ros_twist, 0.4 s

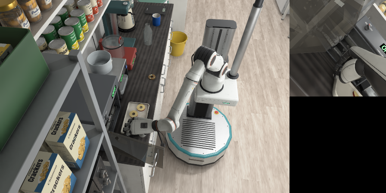R 561 -504 929, -12 -52 -85, 23 -85 48, 4, tips 21 54 177, 29 79 178, 6 79 178, -17 79 173, -39 82 155. Camera 1243 -240 2177, -62 -14 -77, -17 98 -4

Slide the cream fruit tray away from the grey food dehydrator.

twist: {linear: {x: -0.129, y: 0.001, z: 0.000}, angular: {x: 0.00, y: 0.00, z: 0.00}}
gripper: {position: 0.004}
thumb: {thumb_x: 0.000, thumb_y: 0.000, thumb_z: 0.000}
index: {index_x: 0.000, index_y: 0.000, index_z: 0.000}
middle: {middle_x: 0.000, middle_y: 0.000, middle_z: 0.000}
ring: {ring_x: 0.000, ring_y: 0.000, ring_z: 0.000}
little: {little_x: 0.000, little_y: 0.000, little_z: 0.000}
